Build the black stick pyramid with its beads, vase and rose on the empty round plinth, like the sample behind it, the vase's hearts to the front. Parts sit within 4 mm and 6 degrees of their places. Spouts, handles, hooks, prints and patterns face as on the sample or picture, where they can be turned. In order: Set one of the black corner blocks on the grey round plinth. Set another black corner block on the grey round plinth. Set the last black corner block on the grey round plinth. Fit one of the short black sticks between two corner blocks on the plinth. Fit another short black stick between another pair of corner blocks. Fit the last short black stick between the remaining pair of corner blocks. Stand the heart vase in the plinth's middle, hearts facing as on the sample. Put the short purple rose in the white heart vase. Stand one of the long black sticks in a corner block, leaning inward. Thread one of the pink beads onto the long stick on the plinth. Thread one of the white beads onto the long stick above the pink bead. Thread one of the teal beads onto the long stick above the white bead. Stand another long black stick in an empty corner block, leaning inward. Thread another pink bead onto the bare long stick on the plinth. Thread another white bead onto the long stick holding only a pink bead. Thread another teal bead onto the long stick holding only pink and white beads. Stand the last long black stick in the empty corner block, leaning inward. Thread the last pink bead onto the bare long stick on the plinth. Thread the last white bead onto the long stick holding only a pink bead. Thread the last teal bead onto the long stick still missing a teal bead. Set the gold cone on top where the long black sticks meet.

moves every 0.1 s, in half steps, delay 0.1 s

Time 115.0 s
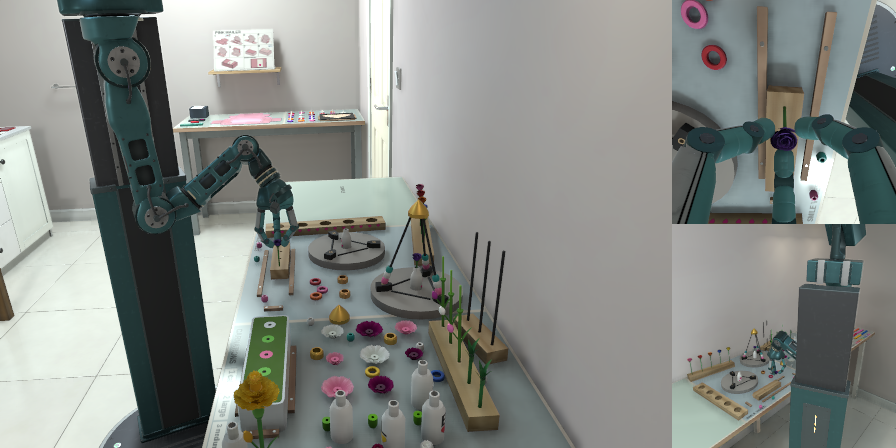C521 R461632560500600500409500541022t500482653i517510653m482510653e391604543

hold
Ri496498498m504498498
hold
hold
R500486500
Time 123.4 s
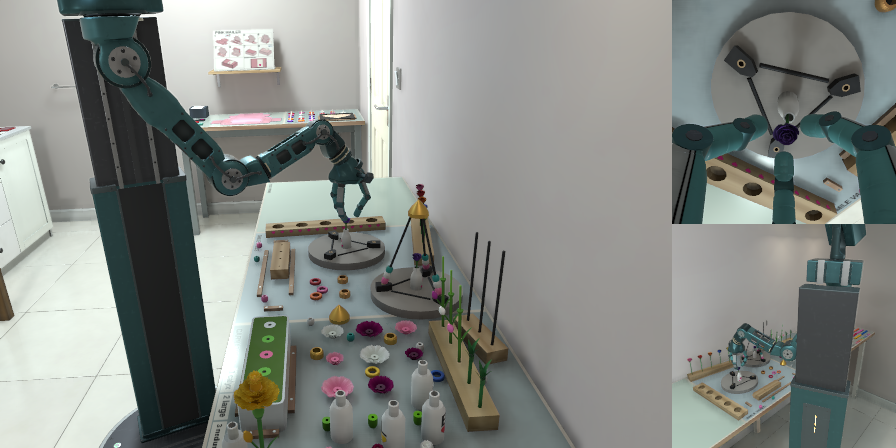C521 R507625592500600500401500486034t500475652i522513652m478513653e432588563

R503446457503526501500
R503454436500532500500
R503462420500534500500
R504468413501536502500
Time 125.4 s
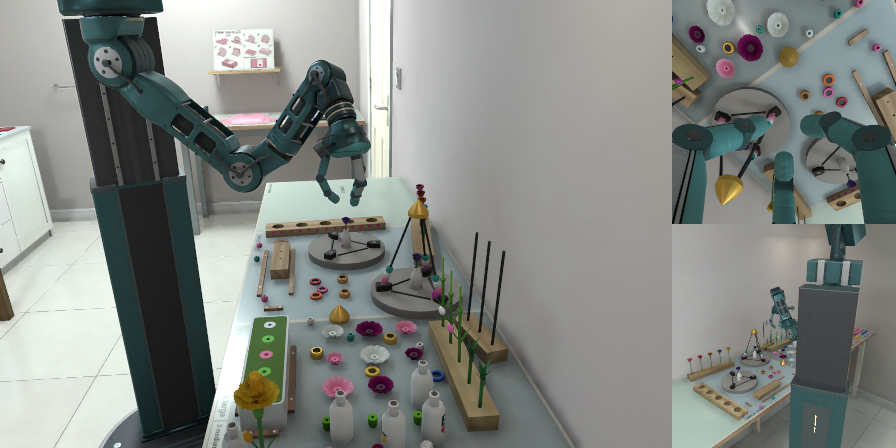C521 R505586507503600502458500591034t500475652i522513652m478513653e450576531

R494486464499514498500
R496492484500508500500
hold
R500500500
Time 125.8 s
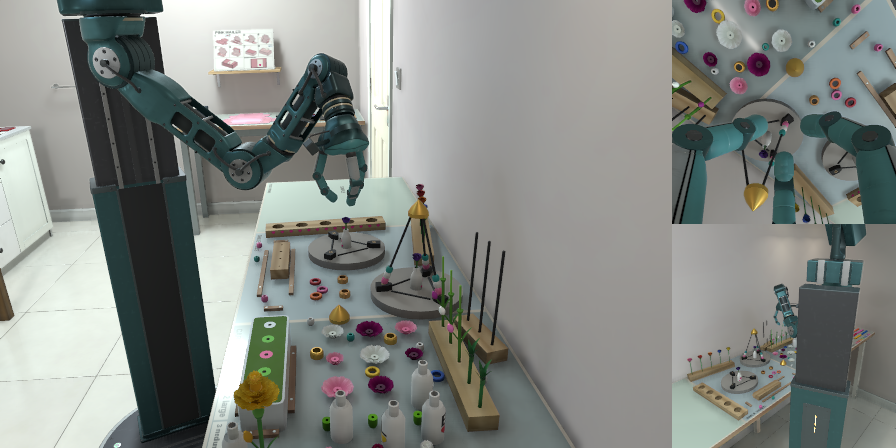C521 R504583500503600502468499595034t500475652i522513652m478513653e452574527

hold
B500500499
B500500493
B500500482
R500500500 B500500468
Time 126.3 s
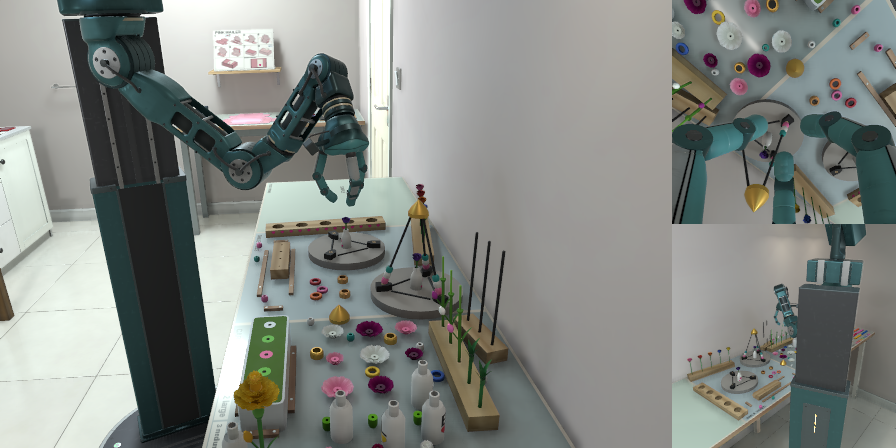C521 R503584500503600502469500595034t500475652i522513652m478513653e451574526

R499500498 B501500456
R498500497 B501500445
B501500437
B500500430
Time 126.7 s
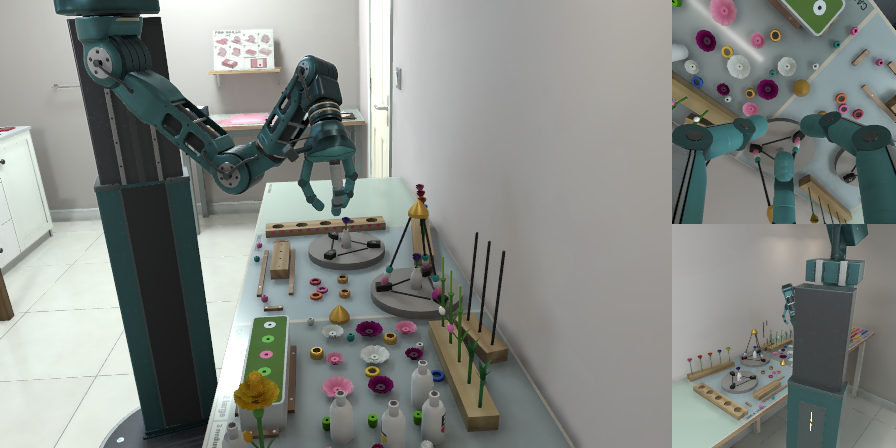C521 R495584485503600501480500598034t500475652i522513652m478513653e447574517

B501500427
R498498501 B501500425
B501500425
R499500498 B500500428
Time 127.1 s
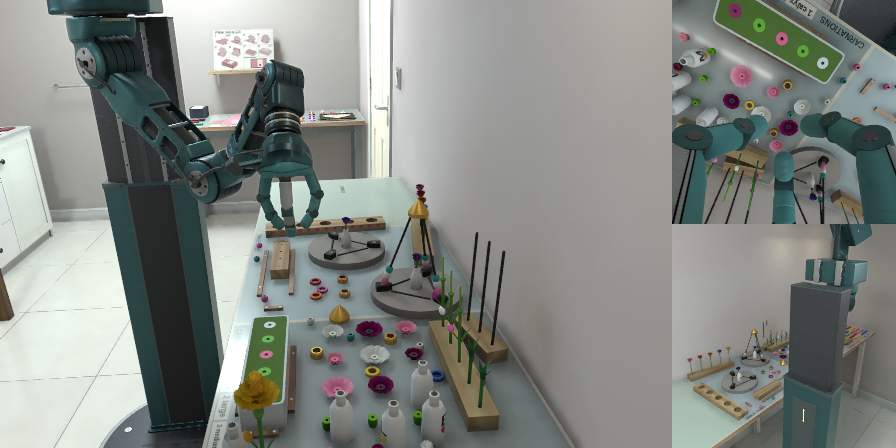C521 R476584461504600500502500600034t500475652i522513652m478513653e436574503

B501500433
B501500441
B501500450
B500500462
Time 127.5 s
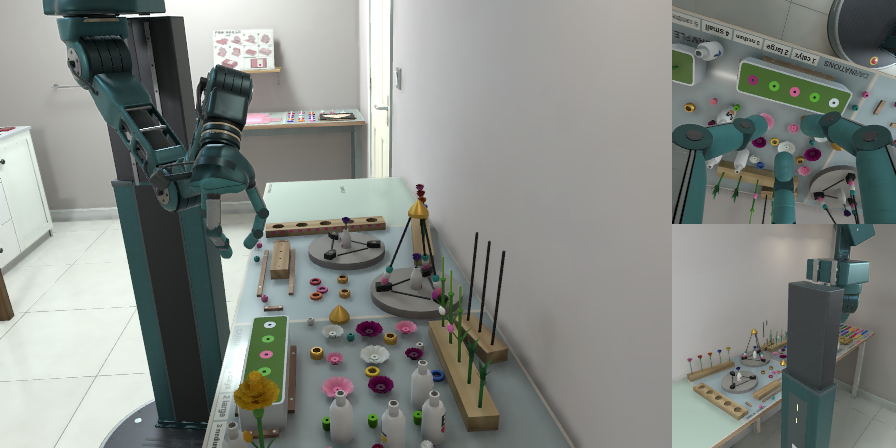C521 R453584443504600500523499597034t500475652i522513652m478513653e423574493

R503500501 B500500474
B500500487
R504500503 B504500497
B512500502
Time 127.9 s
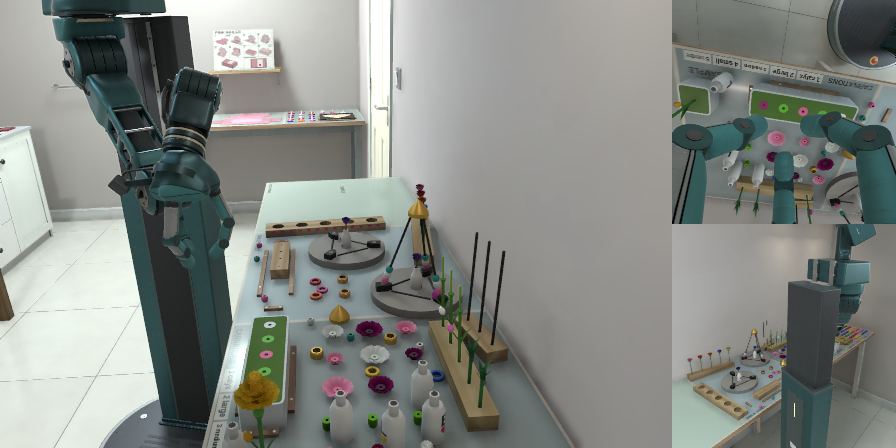C521 R443584437504600499531499595034t500475652i522513652m478513653e417574489

B524500505
B536500506
B546500508
B554500509
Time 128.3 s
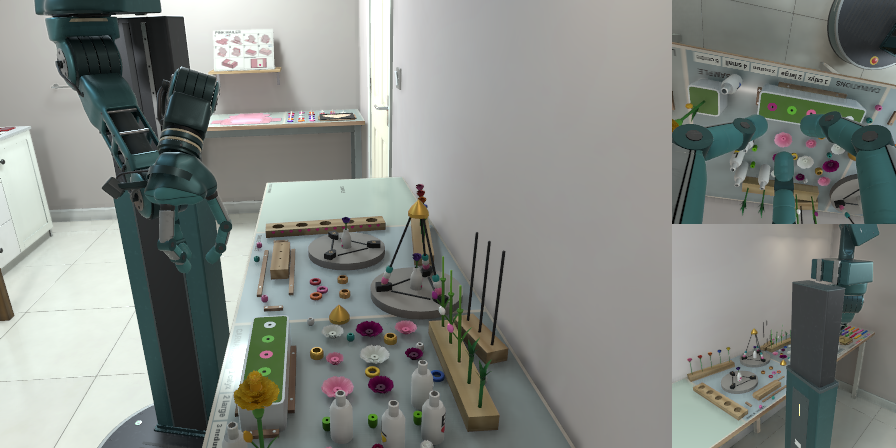C521 R443583430504600499530500595034t500475652i522513652m478513653e416574480

B560501510
B564501510
B565501509
B563500509
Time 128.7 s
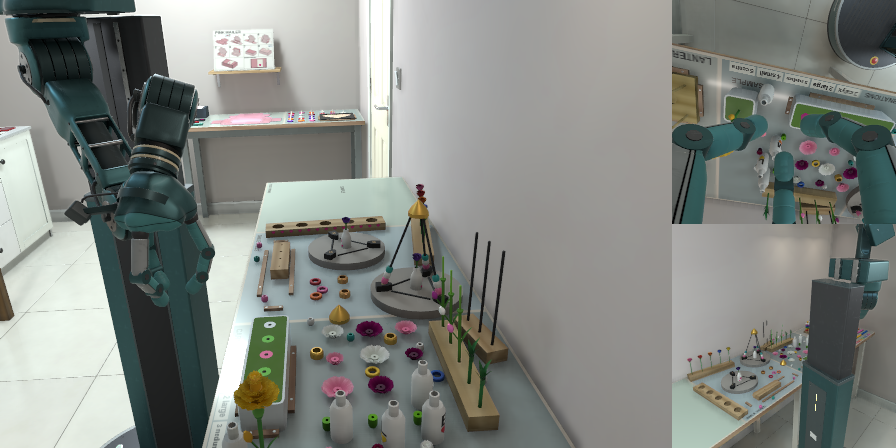C521 R441584406504600499527500596034t500475652i522513652m478513653e413574457

B560500509
B554501509
B546501509
B536500505
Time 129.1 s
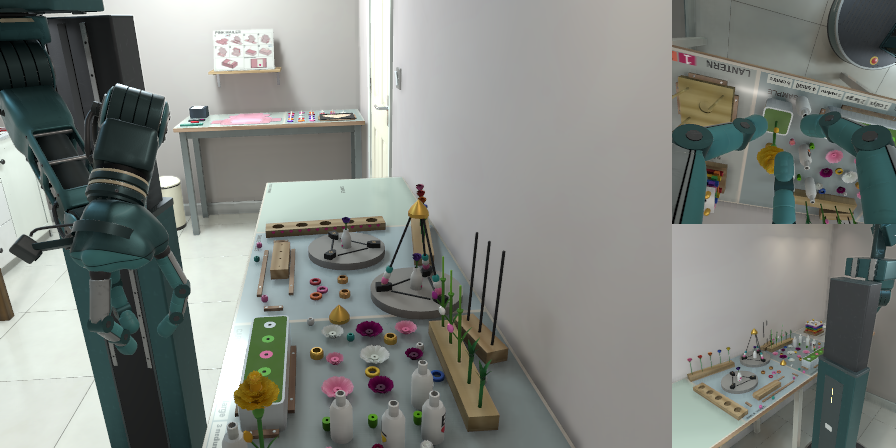C521 R440584381504600500524499597034t500475652i522513652m478513653e410574432

B526500502
B514500502
B504500503
B501500506
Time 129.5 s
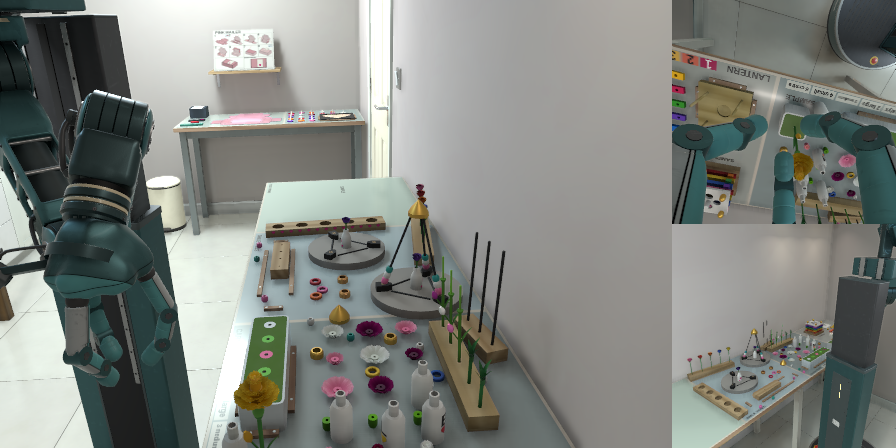C521 R439584370504600500523499597034t500475652i522513652m478513653e409574420

R501496506 B504500514
B507500522
R502502495 B510500529
B513500535
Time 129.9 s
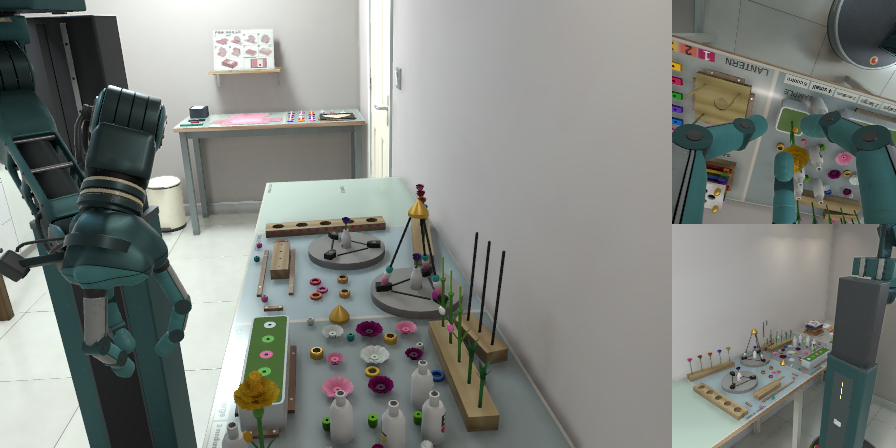C521 R444583373504600499520500598034t500475652i522513652m478513653e411573420

B515501542
B516501549
R502500503 B518501554
B521501558
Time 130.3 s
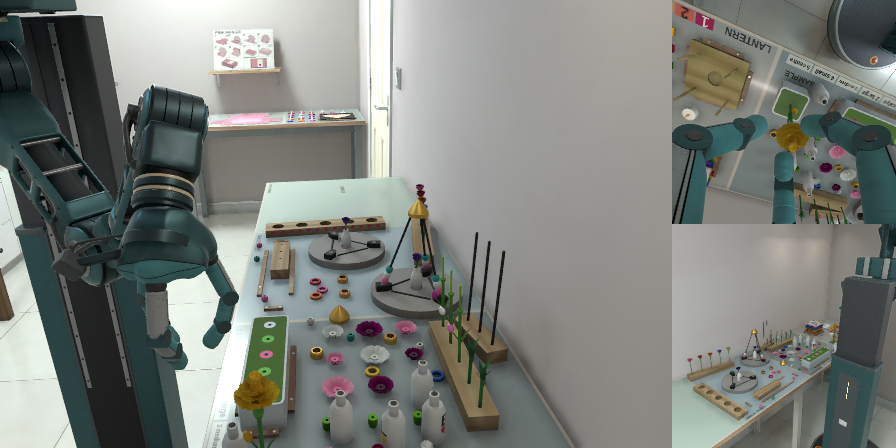C521 R457583376504600500507499600034t500475652i522513652m478513653e419573421

B523501564
R501502497500498500500 B524502568
B525502573
B526502575
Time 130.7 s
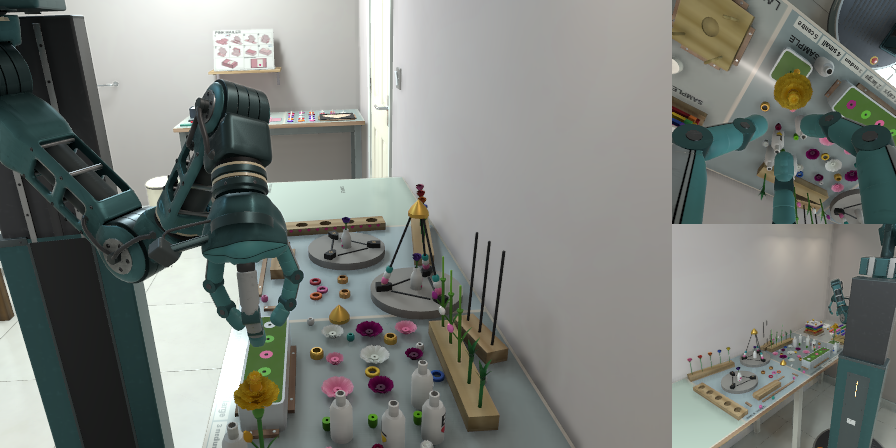C521 R476584386504600501487500599034t500475652i522513652m478513653e430574422

B527502577
B528502580
B528502582
B528503583
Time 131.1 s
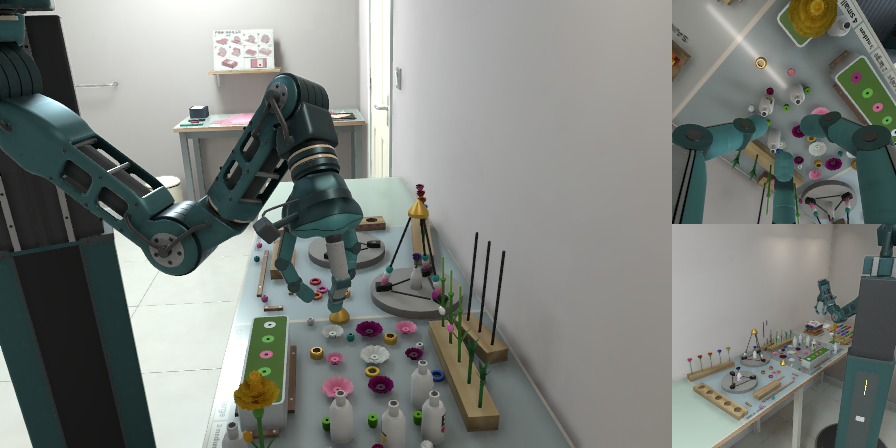C521 R496584404503600502464500593034t500475652i522513652m478513653e443574428

B529503584
B529503582
B528503580
B528502578
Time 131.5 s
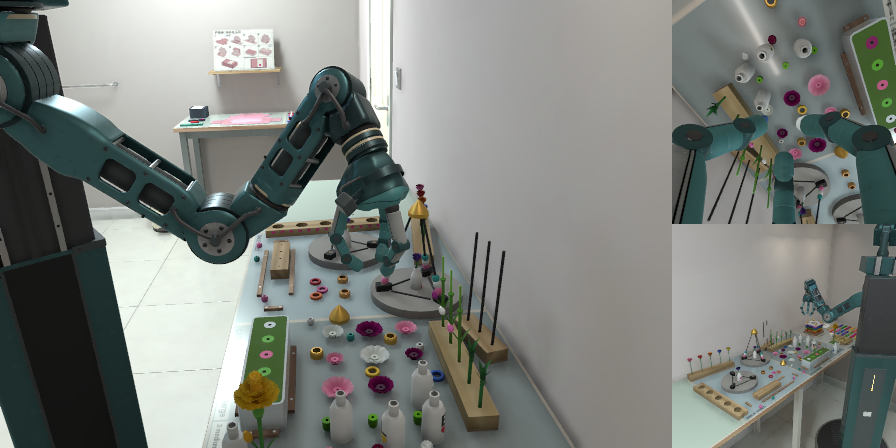C521 R513584427503600502441500581034t500475652i522513652m478513653e455574437

B527502576
B526502574
B524502572
B523502567
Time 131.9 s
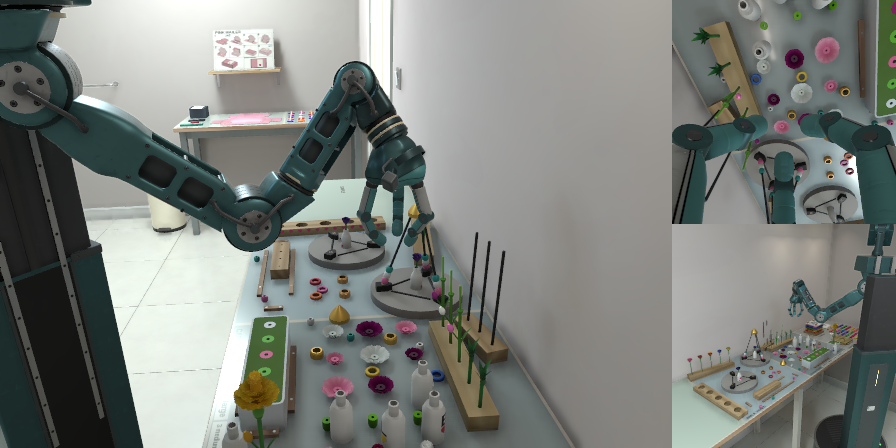C521 R523584451502600503424500565034t500475652i522513652m478513653e465574447

B522502563
B520502557
B518502551
R499498498 B516502546
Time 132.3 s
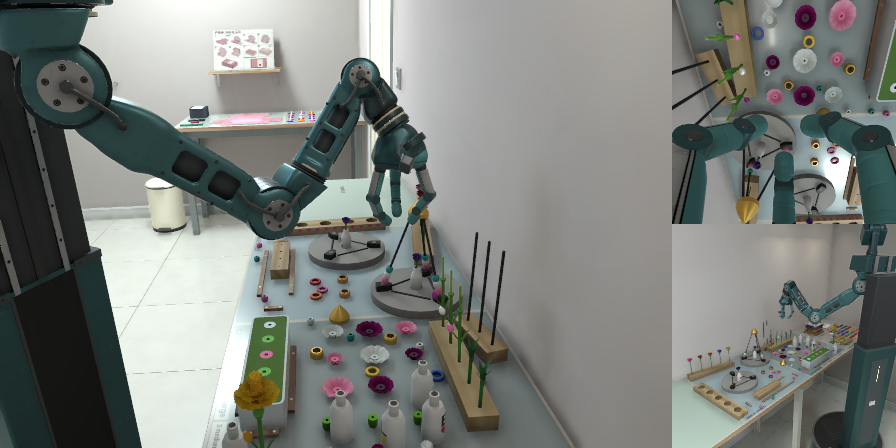C521 R526584473502600503413500549034t500475652i522513652m478513653e470574457

B514501540
B511501533
B509501527
R499500498 B506501521
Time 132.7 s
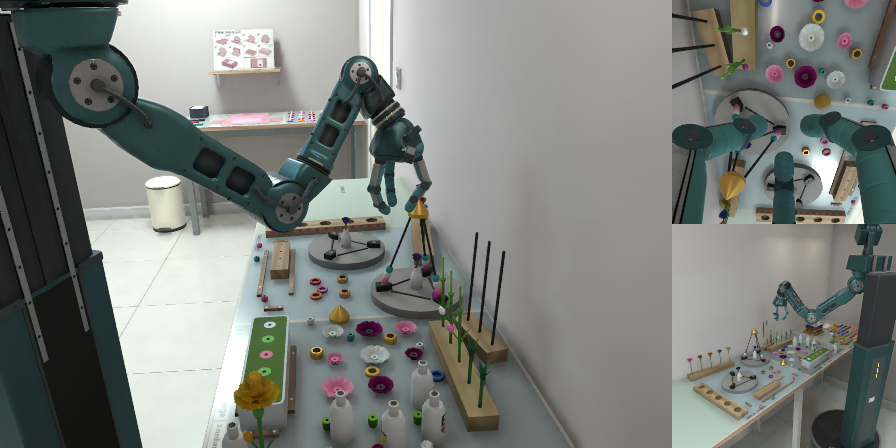C521 R527584486501600503407500538034t500475652i522513652m478513653e472574464

R499500498500502500500 B504501513
R501500497 B501501507
hold
hold
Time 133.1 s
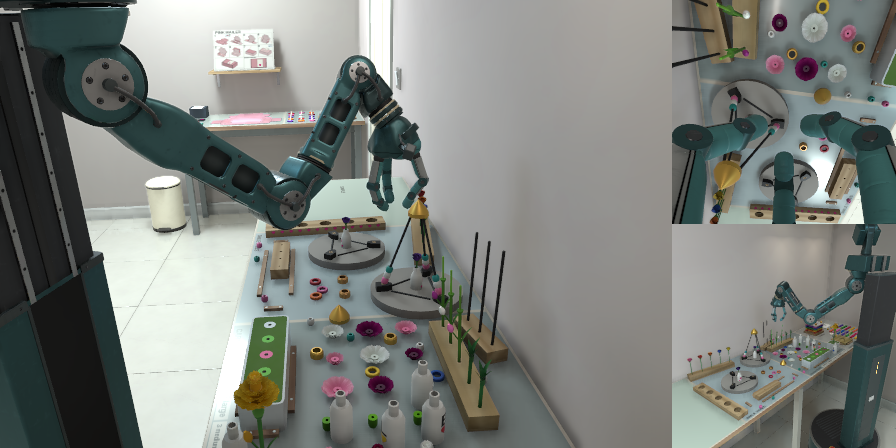C521 R526584490501600503406500535034t500475652i522513652m478513653e473574466

hold
hold
R500500500
hold
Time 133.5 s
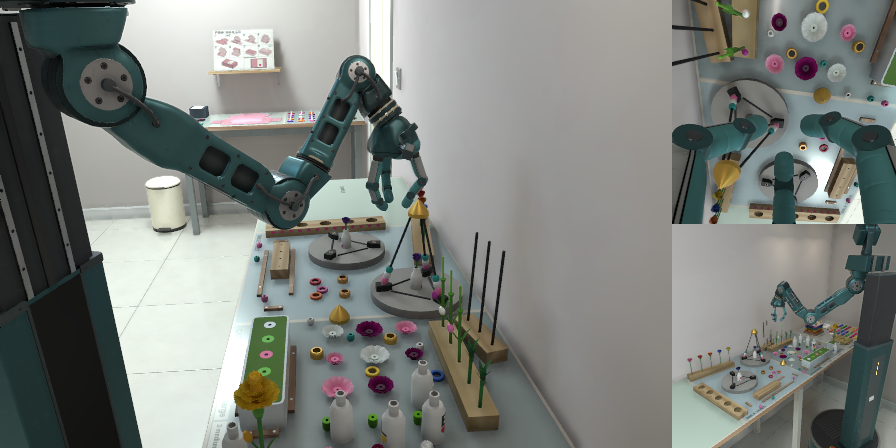C521 R526584491501600503406500534034t500475652i522513652m478513653e473574467

hold
R514498492500504500500t500504501i497498501m505497500 B500500500
R531498482499512498500
R559496469501520497500t500504500i496498500
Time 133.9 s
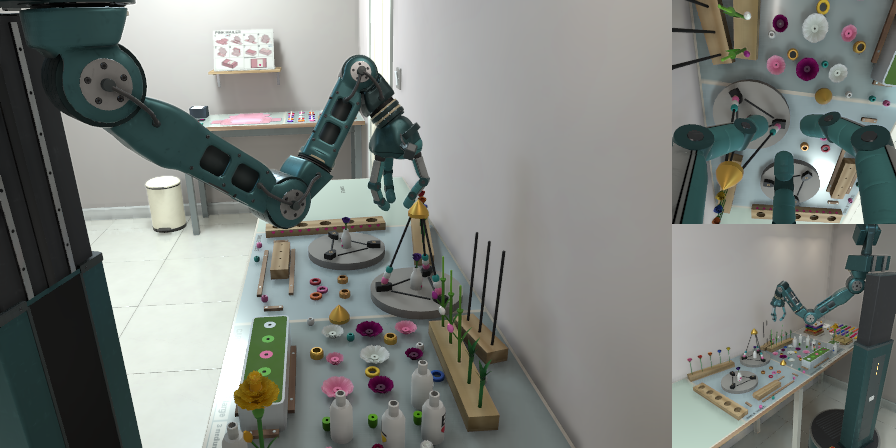C521 R528583490501600503407500537031t500476653i521512653m480512653e473573466

R579496460501526497500t500504498i495497498m505497498
R591496454501532497500t500512495i486492493m514492493
R593496450500534496500t500503499i497498498m504498498
R592494448499534494500t500506498i492495496m509495496
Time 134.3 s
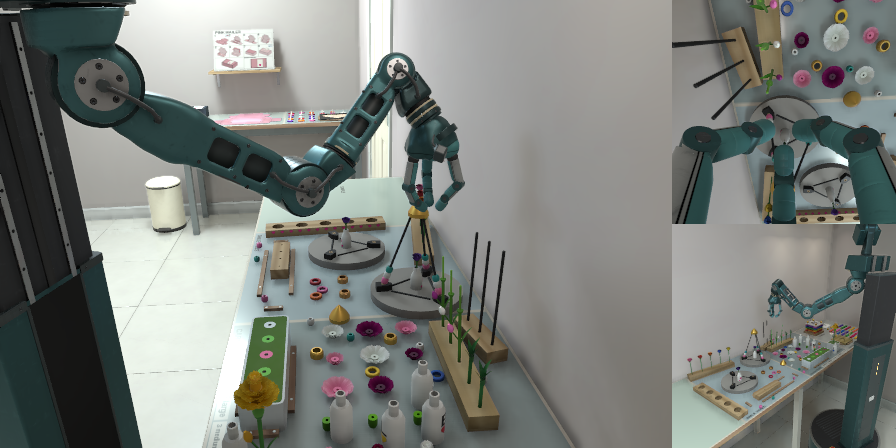C521 R545583481503600503417501555011t500485650i512507649m489506649e482567463

R591492446501534493500t500494503i506503504m492504504
R589494446501532493500
R583494449501530493500
R561496461502522495500
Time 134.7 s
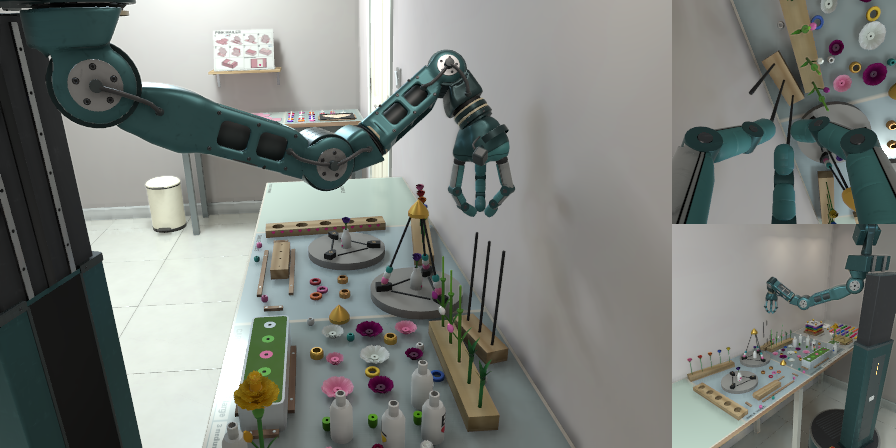C521 R565582469508600502433504574018t500481652i515509652m485508652e492554458

R538496474502514495500
R517498490
R505498497499502498500
hold
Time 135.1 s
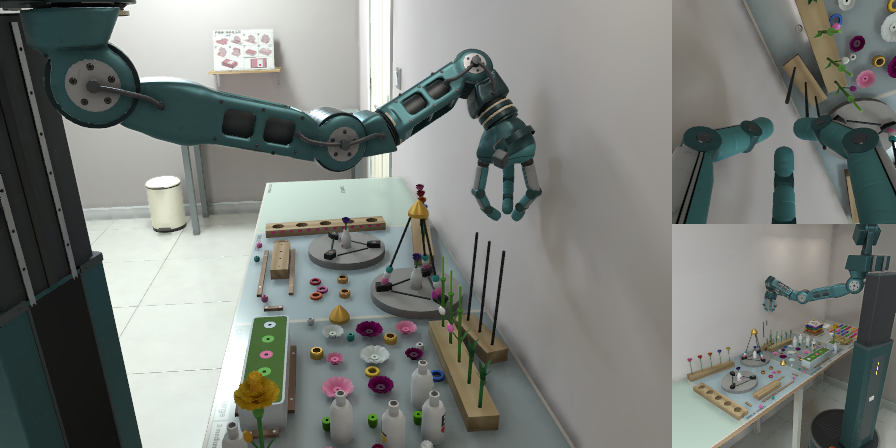C521 R573581464510599502440505580022t500480653i516509652m483510653e497545455

hold
R498502501
R498512501e500512500
R500526500e500526500
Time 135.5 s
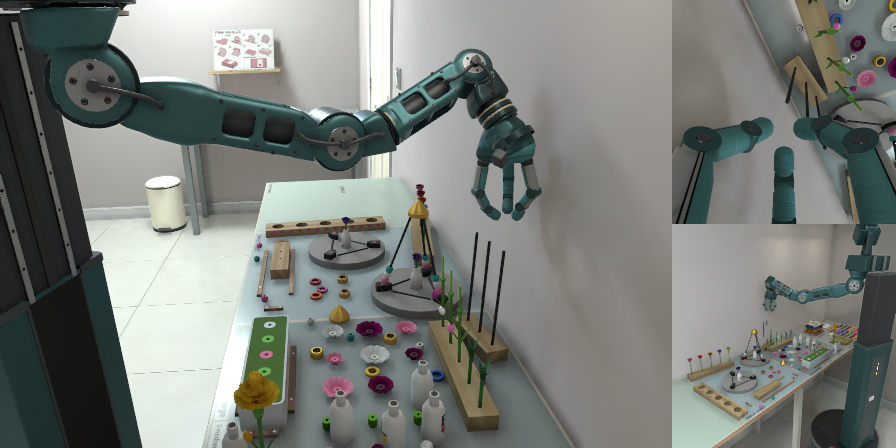C521 R572581464510599501440505580022t500480653i516509652m483510653e497545455

R500540500e500538500
R500546500e500542500
R500544500e500540500
R500532500e501534502
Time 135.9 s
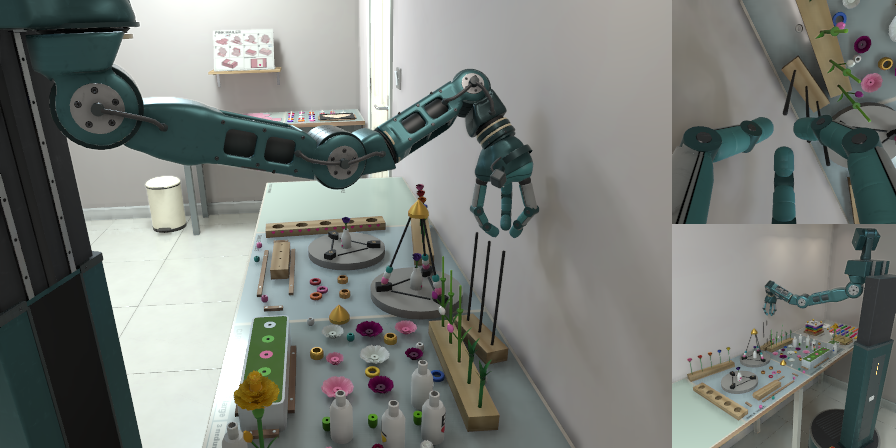C521 R572590465510599501440505580022t500480653i516509652m483510653e497553455

Re503520501
hold
hold
hold
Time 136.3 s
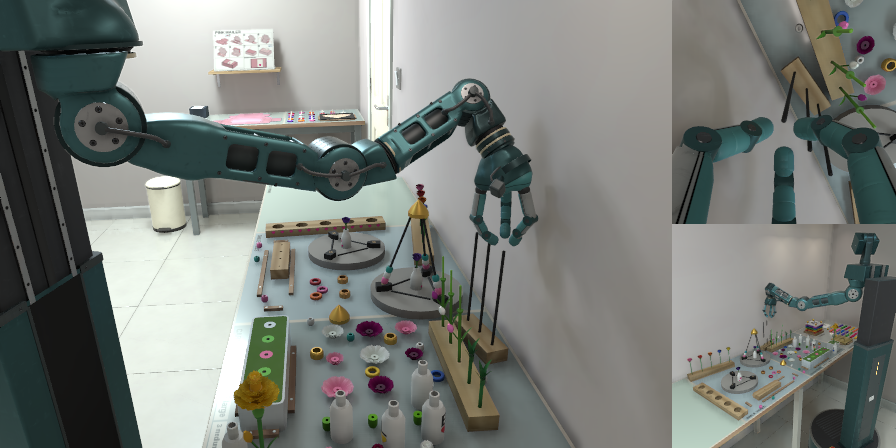C521 R573593465510599501440505580022t500480653i516509653m483510653e497557455

hold
R498516497
R497534495
R497554495
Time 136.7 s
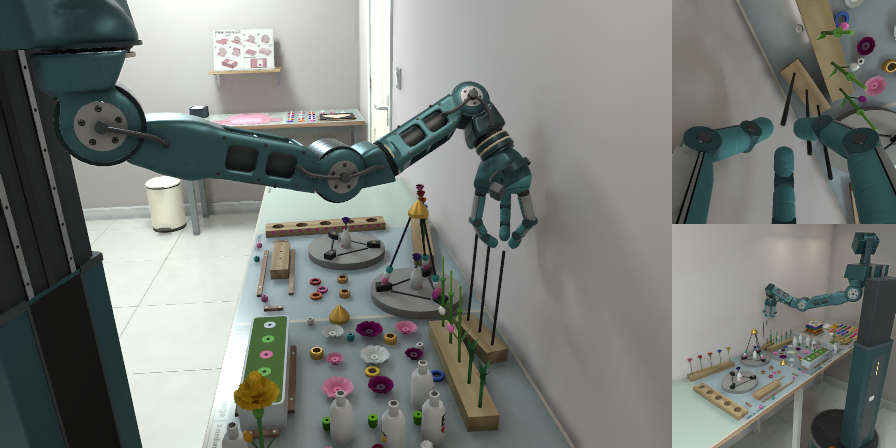C521 R572595464510599501440505580022t500480653i516509653m483510653e497558455

R499568498
R500574500
R500572500
R500556500
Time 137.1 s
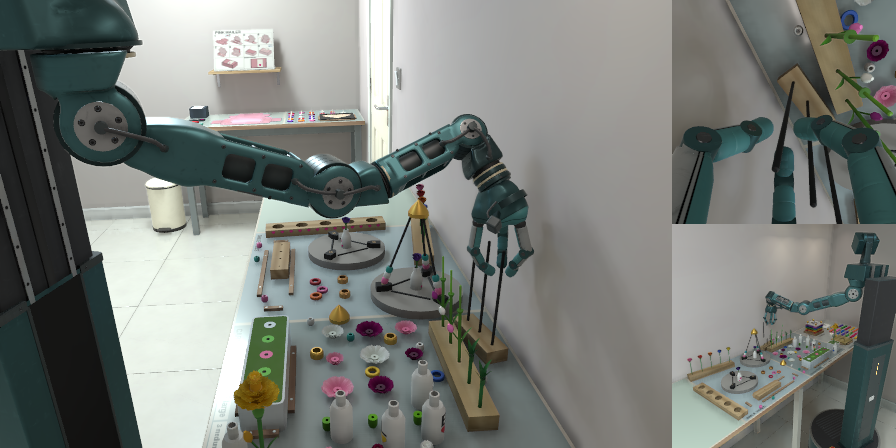C521 R572610464510599501440505580022t500480653i516509653m483510653e495564454

R500534500
R500516500
hold
hold
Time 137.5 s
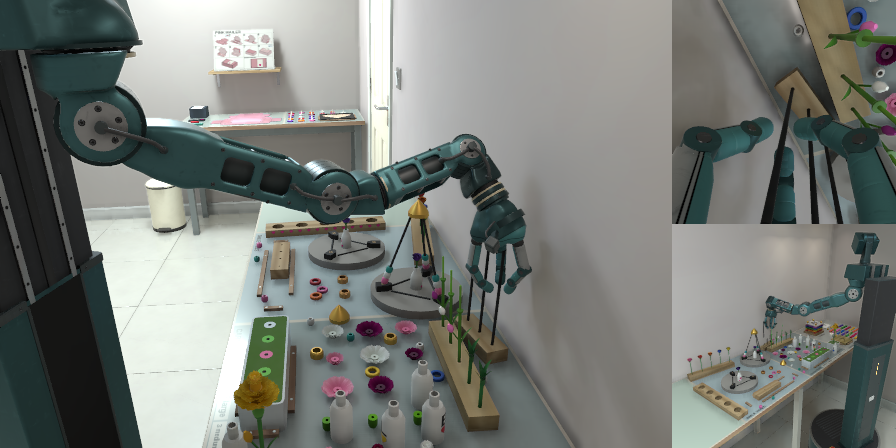C521 R572616464510599501440505580022t500480653i516509653m483510653e494566454

R500500500
Rt500503500i498499500m503498500
Rt500505500i496497500m505497500
Rt500505500
Rt500505500i495497500m505497500
Rt500505500i495497500m505497500
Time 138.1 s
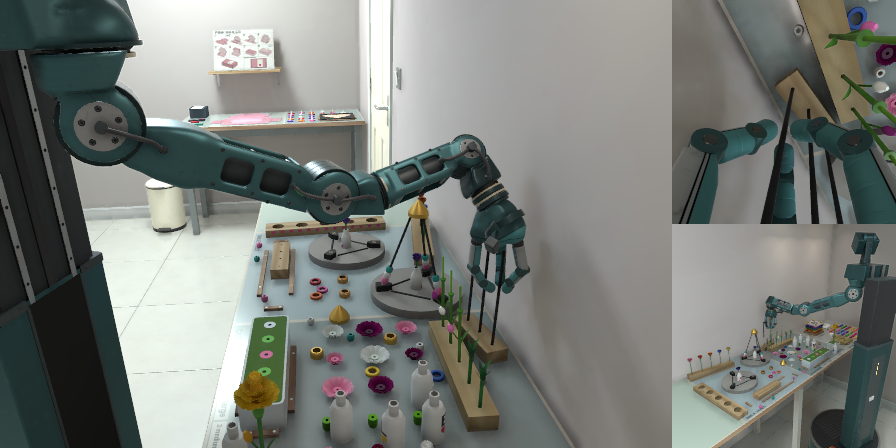C521 R572616464510599501440505580013t500485653i513507653m488507653e494567454

Rt500505500i495497500m505497500
Rt500505500i495497500m505497500
Rt500505500i495497500m505497500
Rt500503499i496498498m504498498
